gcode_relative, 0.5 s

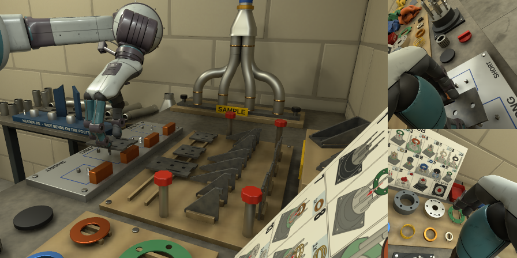R 672 -297 322, 0 0 -100, 93 -36 0, 119, tips 21 -14 152, 30 130 154, 6 130 155. L 657 119 70, 1 -1 -100, -12 99 -1, 38, tips 21 -29 153, 30 -84 155, 6 -91 154. Base. Camera 1069 -351 295, -38 87 -33, 91 40 2

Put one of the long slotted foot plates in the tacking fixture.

T2 G91 G1 X-21.7 Y13.5 Z-17.8 A0.2 B0.0 C0.0 S23.5
M100 (base) -0.2 0.0 0.0
